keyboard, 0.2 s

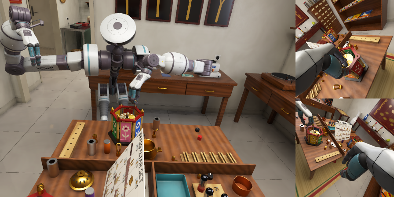R -583 321 998, 0 100 0, 58 0 -81, 24, tips 21 35 153, 30 80 155, 6 81 154. L -33 518 1010, 1 100 0, 49 0 87, 8, tips 23 -45 154, 31 -74 153, 6 -75 153. Base. Camera 1475, 4 44 90, 100 -8 0

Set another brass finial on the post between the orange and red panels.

L> f5 k1 x8
